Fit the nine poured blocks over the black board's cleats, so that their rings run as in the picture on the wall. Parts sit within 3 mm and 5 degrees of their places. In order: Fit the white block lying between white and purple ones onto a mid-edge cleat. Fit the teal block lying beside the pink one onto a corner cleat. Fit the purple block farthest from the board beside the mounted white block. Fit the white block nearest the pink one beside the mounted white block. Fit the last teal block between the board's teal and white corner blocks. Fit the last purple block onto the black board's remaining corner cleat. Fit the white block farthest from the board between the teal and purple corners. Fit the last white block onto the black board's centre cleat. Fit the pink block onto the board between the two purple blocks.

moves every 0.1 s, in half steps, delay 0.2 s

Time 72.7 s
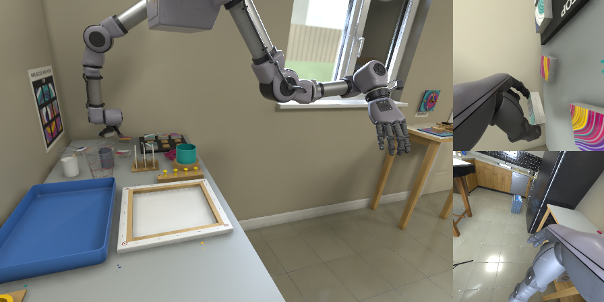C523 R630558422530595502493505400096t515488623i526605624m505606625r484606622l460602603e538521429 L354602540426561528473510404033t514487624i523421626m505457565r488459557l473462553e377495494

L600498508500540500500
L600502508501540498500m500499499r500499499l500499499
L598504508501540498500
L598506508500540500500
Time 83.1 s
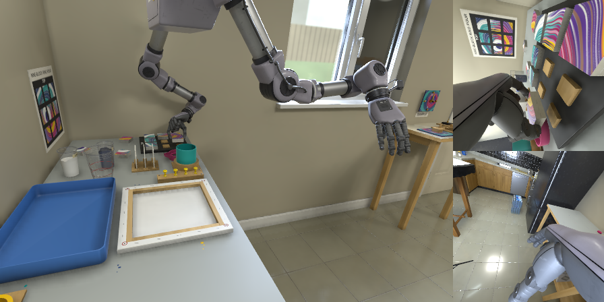C523 R630558422530595502493505400096t515488623i526605624m505606625r484606622l460602603e538521429 L442605542525566429591510541033t515486624i523421625m505455562r488458556l472460551e409522543

hold
L499500502
hold
L501510503
L501520503500498500500
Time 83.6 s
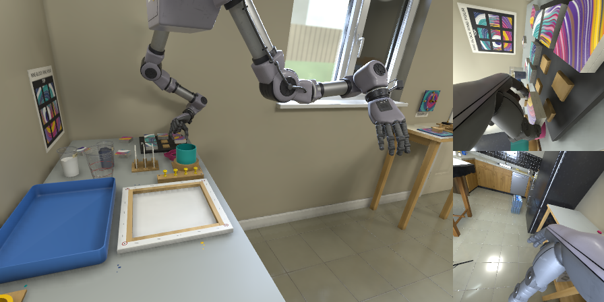C523 R630558422530595502493505400096t515488623i526605624m505606625r484606622l460602603e538521429 L442606542525566429590510542033t515486624i523421625m505455562r488458556l472460551e410522543

L504526501
L501524503
L500518500
L500512500
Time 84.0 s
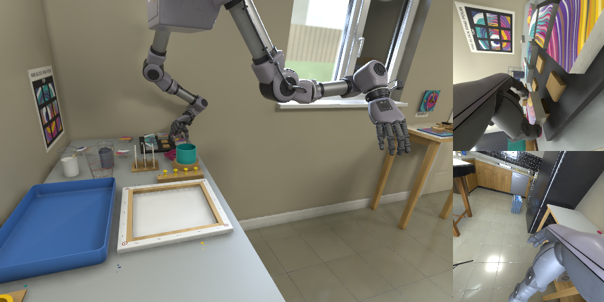C523 R630558422530595502493505400096t515488623i526605624m505606625r484606622l460602603e538521429 L443610543526565429590510543033t515486624i523421625m505455562r488458556l472460551e415524542

hold
L500502500
hold
hold
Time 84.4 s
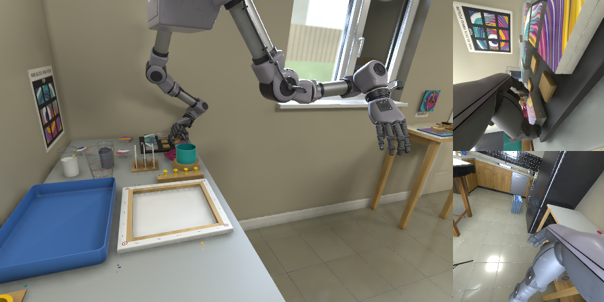C523 R630558422530595502493505400096t515488623i526605624m505606625r484606622l460602603e538521429 L443612543526566429590510543033t515486624i523421625m505455562r488458556l472460551e416525542

Lt502489499i499511499r500499499
L500502500t501496500i500504500r500499500
Lt500501500i500499500r500501500
L500500500r500501501
L500496500t500501500
L498490499i500499500
L494480498t500503500i500497500
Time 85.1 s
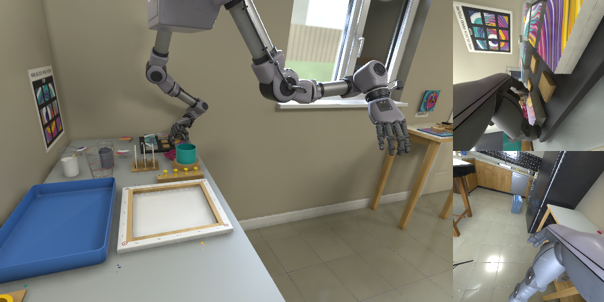C523 R630558422530595502493505400096t515488623i526605624m505606625r484606622l460602603e538521429 L443612543526566429590510543036t514488624i524419626m505455562r488458557l472460551e416525542

L486474497500502500500t501507500i501493500m500501503r500501502l500501502
L467468491498506499500t501506500i501495500m500502507r500501505l500501504
L448466484498510499500t500503500m500501508r500502506l500501505
L423470477498514499500m500501507r500501506l500501505
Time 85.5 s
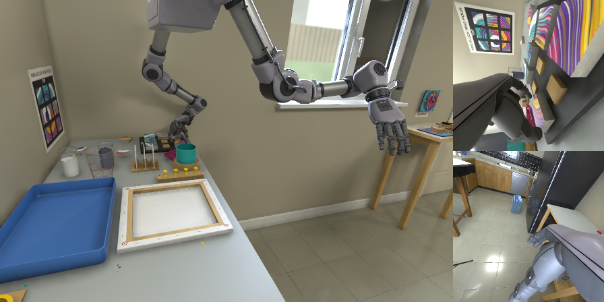C523 R630558422530595502493505400096t515488623i526605624m505606625r484606622l460602603e538521429 L438606542524566428591510540044t515494624i524413626m505457567r489459560l473461554e409522543

L405474470496518499500m500500505r500500504l500501504
L397482467496520499500r500500503
L395486466496520499500
L393492467496520500500m500500501l500500501
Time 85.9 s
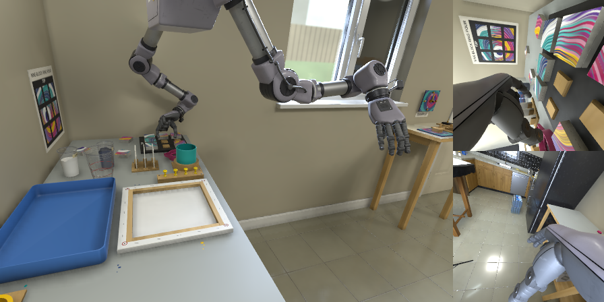C523 R630558422530595502493505400096t515488623i526605624m505606625r484606622l460602603e538521429 L419601536515564425595510528044t515494624i524413626m505457573r489460565l473462559e396513541

L391494466496520500500
L397496467496518500500
L393498465496518500500
L393500465497518501500
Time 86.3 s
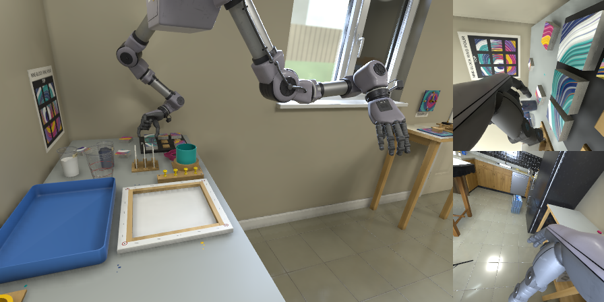C523 R630558422530595502493505400096t515488623i526605624m505606625r484606622l460602603e538521429 L396600529505562421598511515044t515494624i524413626m505457574r489460566l473462560e386506536

L391500465498518499500
L391502465498518499500
L395504466498518499500
L395504466497520501500
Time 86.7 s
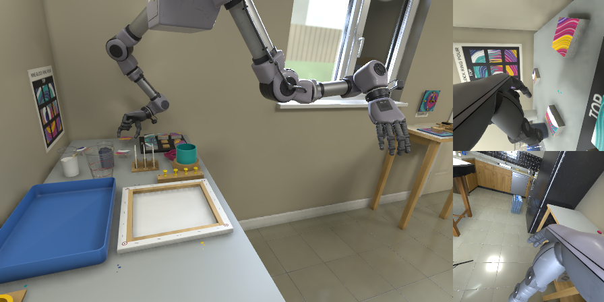C523 R630558422530595502493505400096t515488623i526605624m505606625r484606622l460602603e538521429 L374600522496560420599510502044t515494624i524413626m505457574r489460566l473462560e379501529

L393504465499520502500
L393508465499520502500
L396510464500520500500
L407512468498520499500
